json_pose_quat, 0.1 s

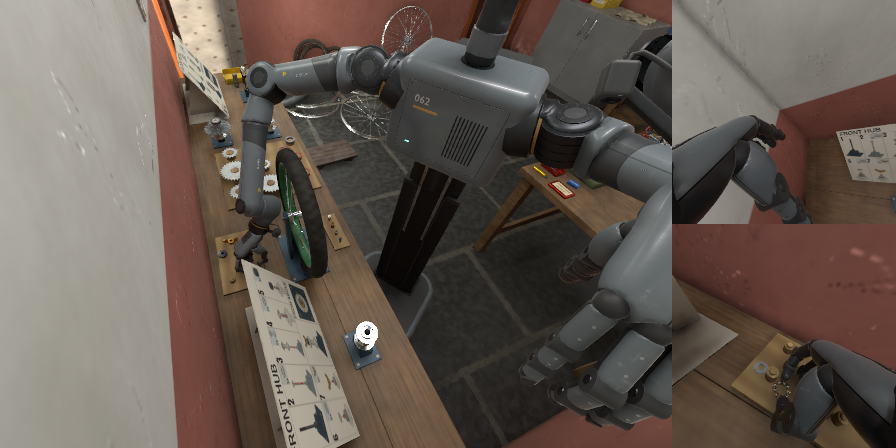R 474 -358 9, 9 30 -95, 87 -49 -7, 11, tips 17 27 107, 26 64 108, 6 44 70, -13 41 61. L 559 233 641, 0 0 -100, -100 0 0, 96, tips 17 13 122, 29 -106 123, 6 -107 125, -18 -107 121. Base. Camera 757 111 892, -53 -32 -79, -56 83 5
{"right": {"position": [0.474, -0.358, 0.009], "rotation": [0.108, -0.857, -0.492, -0.115], "gripper": 0.011, "thumb": [0.017, 0.027, 0.107], "index": [0.026, 0.064, 0.108], "middle": [0.006, 0.044, 0.070], "ring": [-0.013, 0.041, 0.061]}, "left": {"position": [0.559, 0.233, 0.641], "rotation": [0.000, 0.707, -0.707, 0.000], "gripper": 0.096, "thumb": [0.017, 0.013, 0.122], "index": [0.029, -0.106, 0.123], "middle": [0.006, -0.107, 0.125], "ring": [-0.018, -0.107, 0.121]}, "base": [0.000, 0.000, 0.000]}

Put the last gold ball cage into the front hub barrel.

{"right": {"position": [0.474, -0.357, 0.007], "rotation": [0.109, -0.857, -0.491, -0.114], "gripper": 0.000, "thumb": [0.018, 0.030, 0.106], "index": [0.026, 0.059, 0.107], "middle": [0.006, 0.044, 0.068], "ring": [-0.013, 0.042, 0.060]}, "left": {"position": [0.560, 0.232, 0.641]}}
